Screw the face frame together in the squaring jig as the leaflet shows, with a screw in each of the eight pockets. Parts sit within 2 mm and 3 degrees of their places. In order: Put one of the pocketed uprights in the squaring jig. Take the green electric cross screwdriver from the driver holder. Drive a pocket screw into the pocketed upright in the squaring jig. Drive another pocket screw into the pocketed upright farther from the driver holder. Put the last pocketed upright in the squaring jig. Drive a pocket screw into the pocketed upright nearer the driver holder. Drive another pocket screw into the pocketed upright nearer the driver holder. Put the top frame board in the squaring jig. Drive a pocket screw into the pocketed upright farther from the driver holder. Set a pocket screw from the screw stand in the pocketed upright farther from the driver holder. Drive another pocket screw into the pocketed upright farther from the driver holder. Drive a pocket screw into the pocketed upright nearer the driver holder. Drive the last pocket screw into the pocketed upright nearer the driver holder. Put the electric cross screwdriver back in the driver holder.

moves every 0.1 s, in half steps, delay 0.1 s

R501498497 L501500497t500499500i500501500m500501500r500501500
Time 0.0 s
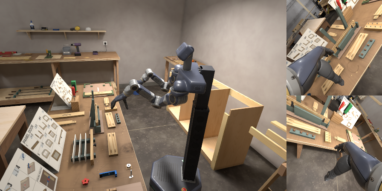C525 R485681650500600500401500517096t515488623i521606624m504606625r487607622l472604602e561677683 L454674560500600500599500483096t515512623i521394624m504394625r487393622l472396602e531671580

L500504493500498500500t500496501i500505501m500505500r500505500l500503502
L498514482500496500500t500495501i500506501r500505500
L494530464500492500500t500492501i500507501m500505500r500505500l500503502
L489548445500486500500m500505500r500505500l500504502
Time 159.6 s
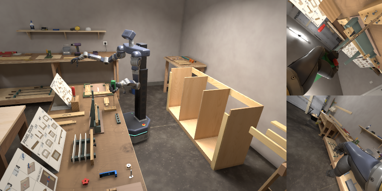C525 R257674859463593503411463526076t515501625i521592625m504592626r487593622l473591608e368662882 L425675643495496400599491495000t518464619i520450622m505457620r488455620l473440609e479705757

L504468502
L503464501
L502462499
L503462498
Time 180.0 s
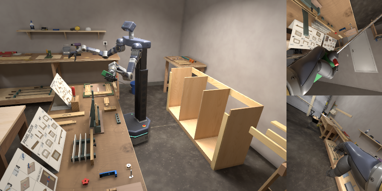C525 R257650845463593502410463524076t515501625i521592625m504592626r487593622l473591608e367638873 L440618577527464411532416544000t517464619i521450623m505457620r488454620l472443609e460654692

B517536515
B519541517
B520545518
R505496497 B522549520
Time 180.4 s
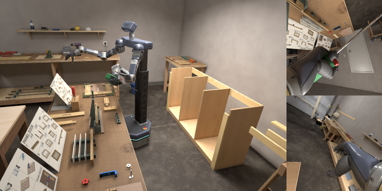C525 R257650817463593500409463519076t515501625i521592625m504592626r487593622l473591608e366638851 L453618558531464412530416545000t517464619i521450623m505457620r488455619l472443609e467654675

B524552522
B525555523
B526558524
B527561525
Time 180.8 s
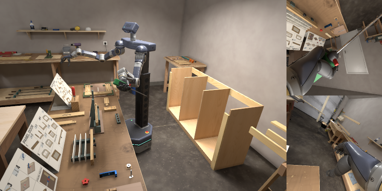C525 R260650777463593498408463513076t515501625i521592625m504592626r487593622l473591608e367638820 L474618531537464414527416547000t517464619i521450623m505457620r488455619l472443609e479654650

B528563526
B528564526
B529565527
B530566527
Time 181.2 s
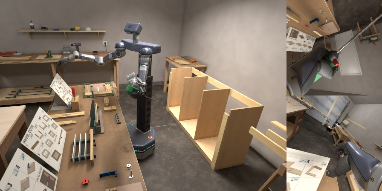C525 R268650730463593495407463506076t515501625i521592625m504592626r487593622l473591608e371638782 L500618502544464418523416549000t517464619i521450623m505457620r488455619l472443609e495654622

B530567527
B529567527
B529566527
B529564527
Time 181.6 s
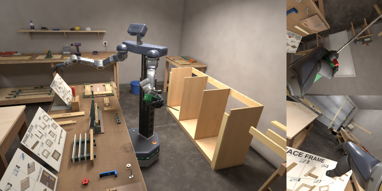C525 R279650681464593492407463498076t515501625i521592625m504592626r487593622l473591608e378638742 L530618474550464422519416551000t517464619i521450623m505457620r488455619l472443609e515654593

B528563526
B527561525
B526559524
B525556524
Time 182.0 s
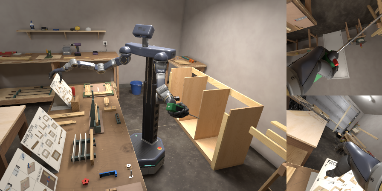C525 R294650637464593489408463491076t515501625i521592625m504592626r487593622l473591608e387638705 L560619450556464426515416552000t517464619i521450623m505457620r488455619l472443609e536654567

B524553522
Lt498477491r501502499 B523550520
B521546519
B519542517
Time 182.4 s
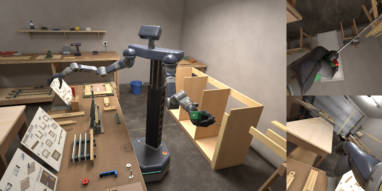C525 R309650601465593487408463484076t515501625i521592625m504592626r487593622l473591608e398638674 L587619432561464430511416553000t517464619i521450623m505457620r489455619l472443609e556654546

Lr499500500l501501500 B517537515
B515533514
B513528512
B510523509
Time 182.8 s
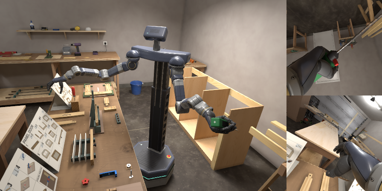C525 R321650576466593485409463480076t515501625i521592625m504592626r487593622l473591608e406638652 L607619420564464433509416553000t517464619i521450623m505457620r488455619l472442609e571654533

Lr501499501l500502500 B508517507
B506512505
Lr500501500 B503507503
Lr500503499 B502503500
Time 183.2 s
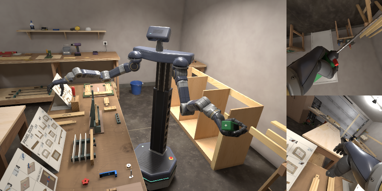C525 R326650566466593484410463478076t515501625i521592625m504592626r487593622l473591608e411638642 L615619415566464434508416554000t517464619i521450623m505457620r489454620l472441609e578654526

B505502497
Lr500499500l501503499 B512504493
Lr500497501 B519507488
Lt498477491r500499500 B526510484
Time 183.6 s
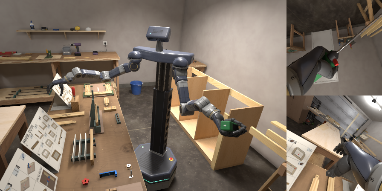C525 R325650566466593484409463480076t515501625i521592625m504592626r487593622l473591608e411638640 L611617412565463433508416554000t517464619i521450623m505457620r488455620l472442609e577654523

Lr500502499l500501500 B533513481
B539515478
B543516474
Lr500499501 B547517471
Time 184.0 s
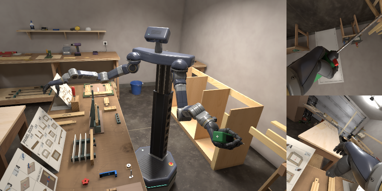C525 R319650562465593487408463485076t515501625i521592625m504592626r487593622l473591608e410638632 L595618390560464429512416553000t517464619i521450623m505457620r488455620l472442609e569654506

B551519469
B554520468
B555520467
B556520466
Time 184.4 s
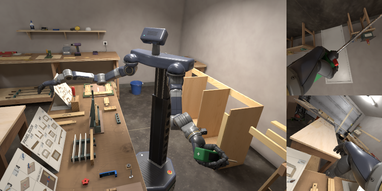C525 R309650560464593490407463494076t515501625i521592625m504592626r487593622l473591608e406638620 L567618362553464424517416552000t517464619i521450623m505457620r488454621l472442609e553654480

B556521466
B555520467
B553519468
B550519470
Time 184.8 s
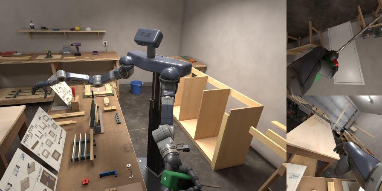C525 R298650557463593494407463504076t515501625i521592625m504592626r487593622l473591608e401638608 L535619334545464418522416549000t517464619i521450623m505457620r488454621l472442609e533654453

B547518472
B542516475
B537513478
B531511482
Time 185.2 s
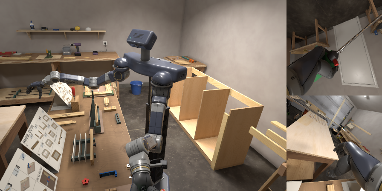C525 R289650556463593497408463511076t515501625i521592625m504592626r487593622l473591608e396638598 L507619314538464415526416547000t517464619i521450623m505457620r488454621l472442609e514654432

B524509485
B517507489
B511505493
hold
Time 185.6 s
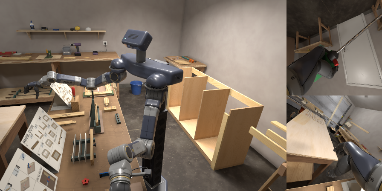C525 R285650556463593499408463515076t515501625i521592625m504592626r487593622l473591608e393638593 L492619305535464414528416546000t517464619i521450623m505457620r488454621l472442609e503654422

hold
Lr500501499
hold
hold
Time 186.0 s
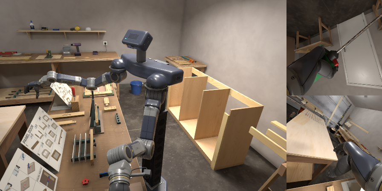C525 R285650557462593499408463516076t515501625i521592625m504592626r487593622l473591608e393638592 L492618305535464414528416547000t517464619i521450623m505457620r488454620l472442609e502654421

hold
hold
hold
hold
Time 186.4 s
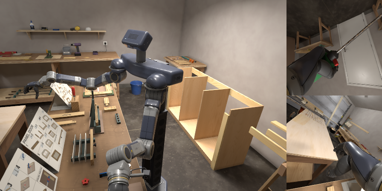C525 R285650556463593499408463515076t515501625i521592625m504592626r487593622l473591608e393638592 L491618305535464413528416546000t517464619i521450623m505457620r488455620l472442609e501654421

hold
R512498511499502498500t500499500i500502500m500502500r500502500l499504498
R527496523498506494500
R547494541498510489500i500501500
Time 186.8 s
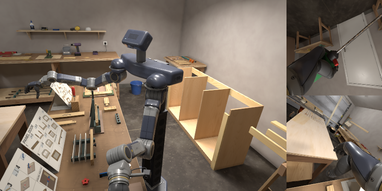C525 R286650558464593499408464517078t515500625i521593625m504593626r487594622l473591608e393638593 L491618305535464413528416546000t517464619i521450623m505457620r488455620l472442609e501654421

R565494558498512485500
R576492568498514482500e529504538
R578490571497516481500e530500540
R578492571497518481500e531502537
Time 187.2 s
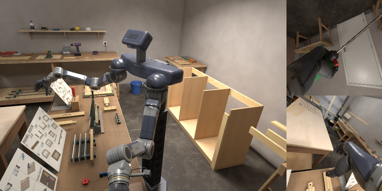C525 R301648570474597501407475526079t515500625i521594625m504594626r487594622l473591608e399641600 L492618305535464413528416546000t517464619i521450623m505457620r488455620l472442609e501654421

R578494571497518481500e529502534
R579492573497516481500e530500533
R581492572497516481500e532498532
R578496571497518481500e530498529
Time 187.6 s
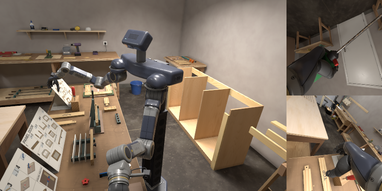C525 R318647586487599501409488539079t515500625i521594625m504594626r487594622l473592608e406641608 L491618305535464413528416546000t517464619i521450623m505457620r488455620l472442609e501654421

R570504567497518481500e528502522
R550528553498522485500e526512512
R528556541499526491500e523524500
R508582528500532496500e518536487
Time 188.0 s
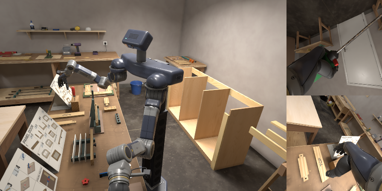C525 R331651599498600500415499553079t515500625i521594625m504594626r487594622l473592608e413643613 L492618305535464413528416547000t517464619i521450623m505457620r488455620l472442609e501654421

R494598520499534498500e511540476
R489604516500534500500e508540471
R489604516500534500500e505536471
R490604518500534500500e501530468
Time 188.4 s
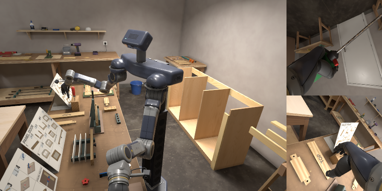C525 R330673603500600499431500572079t515500625i521594625m504594626r487594622l473592608e417651609 L491618305535464413528416546000t517464619i521450623m505457620r488455620l472442609e501654421

R490602518500534500500e497526469
R491602515501534502500e491522468
R491604515501534502500e485516469
R489598516500532500500
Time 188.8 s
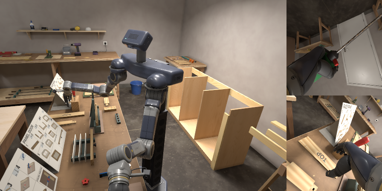C525 R327696606500600499452501588079t515500625i521594625m504594626r487594622l473592608e417657602 L492618305535464413528416546000t517464619i521450623m505457620r488455620l472442609e501654421

R491590515500530500500
R496566512501524502500
R498542508501514502500
R500518504500506500500
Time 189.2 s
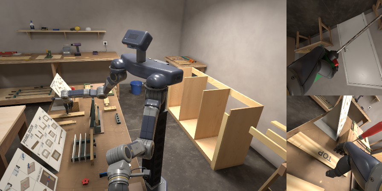C525 R325713609500600500471500596079t515500625i521594625m504594626r487594622l473592608e412659596 L491618305535464413528416546000t517464619i521450623m505457620r488455620l472442609e501654421

hold
hold
R501498502
R500500504
R498510515
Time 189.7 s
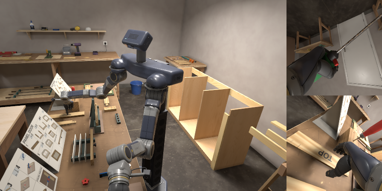C525 R325715609500600500472500596079t515500625i521594625m504594626r487594622l473592608e411659595 L492618305535464413528416546000t517464619i521450623m505457620r488455620l472442609e501654421

R496518524501500502500
R498522523
R498522515
R500524507
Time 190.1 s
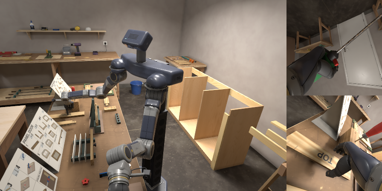C525 R324718613500600500472500596079t515500625i521594625m504594626r487594622l473592608e411658594 L491618305535464413528416546000t517464619i521450623m505457620r488455620l472442609e501654421

R501528502
R503532501
R502532503
R501524502
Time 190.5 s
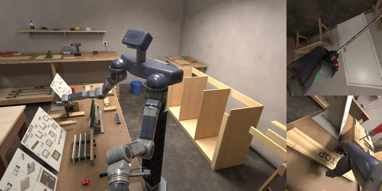C525 R324725614500600500472500596079t515500625i521594625m504594626r487594622l473592608e410659593 L492618305535464413528416546000t517464619i521450623m505457620r488455620l472442609e501654421

R501514502 Lt497477491r501501499l500503500
hold
R503500501
Rt500503500i500496500m500496500r500496500l499495501
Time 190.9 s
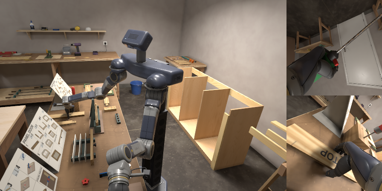C525 R324728614500600500472500596079t515500625i521594625m504594626r487594622l473592608e409659592 L491618305535464413528416546000t516464620i521450623m505457620r489455619l471442609e501654421

Rt500511500i500488500m500488500r500488500l499494501 Ll502504499
Ri500488500m500488500r500488500l500497500
Rt500510500i500495500m500495500r500495500l500501499
Ri500498500r500497500l499500498
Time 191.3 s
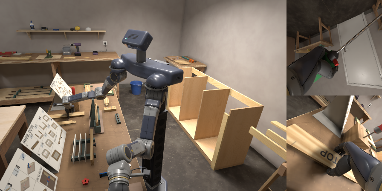C525 R324728614500600500472500596062t515508625i521584626m504584626r487584622l473583611e409659592 L492618305535464413528416546000t516464620i521450623m505457620r489455619l472443609e501654421

Rt501524497i500489499m500495498r500497500 Lr500499501
Rt503539492i499480498m500490498r501495500
Rt503542490i499478497m500489498r501494499
Rt503544487i499474495m500484497l500498500 Lr500501499
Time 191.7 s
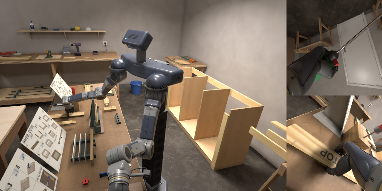C525 R324728614500600500472500596058t515510625i521584625m504584625r487584622l473582609e409659591 L491618305535464413528416546000t516464620i521450623m505457620r489454620l472443609e501654421

Rt503543488l500495500
Rt502541489i500475496m501485498l500496500
Rt501536491i500478497m501487498
Rt500530494i500482498m501490498r500495500
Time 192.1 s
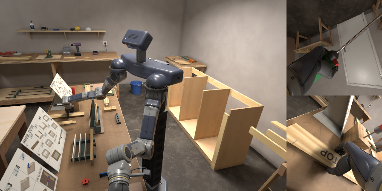C525 R324728614500600500472500596058t516510625i521583625m504583625r488583621l472578609e409659592 L491618305535464413528416546000t516464620i521450623m505457620r489455619l472443609e501654421

Rt500524496i500485498m500491498r500496500
Rt499520497i500488499m500492499r500497500
Rt499517498i500489499m500493499
R500498500
Rt500524497i500486499m501492499
Rt500532494i500482498m501490498r500496500
Rt501536493i500481497m501489498 Lr500499501l501503499
Rt501536492i500480497m500488498l500499500
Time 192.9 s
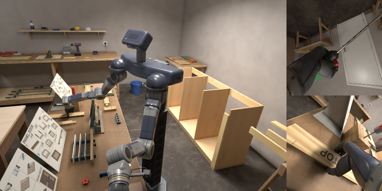C525 R324729614500600500472500596058t516510624i521582625m504583625r487583622l472578609e409659591 L491618305535464413528416546000t516464620i521450623m505457620r489455619l472443609e501654421

R502492499t501535493r500495500
R504482495i499481497m500489498 Lr500501499l501502500
R505466492t500533493i499482497e505496511
R507448489t500531495i500483498m500490499r501496499e506494517
R507432484t500528495i500484498
